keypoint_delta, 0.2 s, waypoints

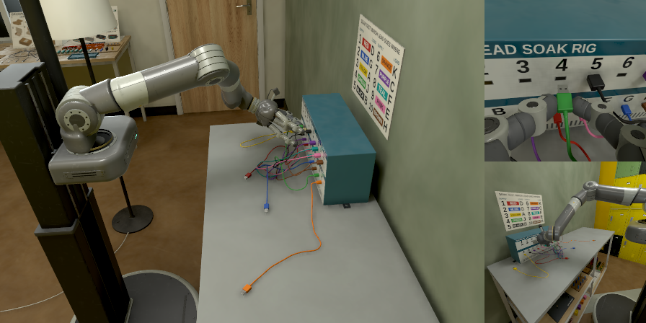R 179 737 1339, 88 44 -18, -17 -6 -98, 11, tips 0 -19 176, 30 95 176, 0 15 178, -30 95 176. Base. Camera 893, -3 55 83, 100 5 0

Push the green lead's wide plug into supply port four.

R503512501506482489509484511t500513495i500501500m500479491r500500500 B500500500
